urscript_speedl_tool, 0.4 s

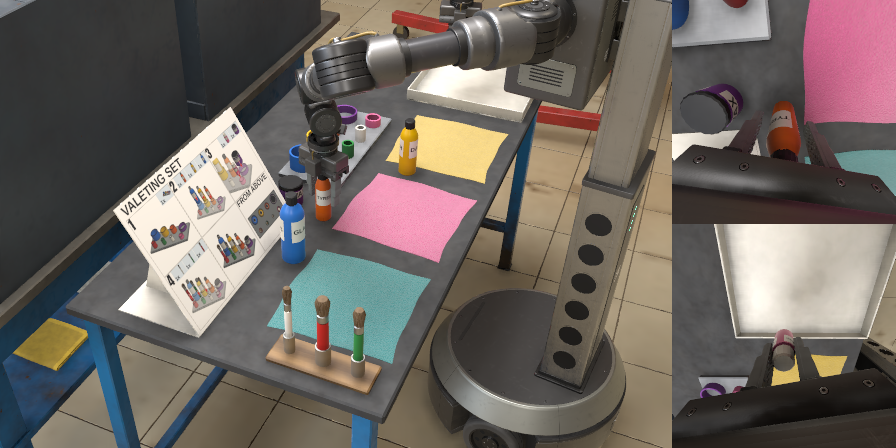R 340 938 2062, 0 100 0, 98 0 -18, 28. L -27 1047 1491, 0 100 0, 76 0 -66, 57. Base. Camera 1110, 0 60 80, 100 0 0

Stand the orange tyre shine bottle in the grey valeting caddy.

speedl(in_tool([0.000, 0.000, 0.000, 0.00, 0.00, 0.00]), a=5) # right
rq_move(202) # right
speedl(in_tool([0.000, 0.000, 0.000, 0.00, 0.00, 0.00]), a=5) # left
rq_move(134) # left
set_base([0.000, 0.000, 0.000])
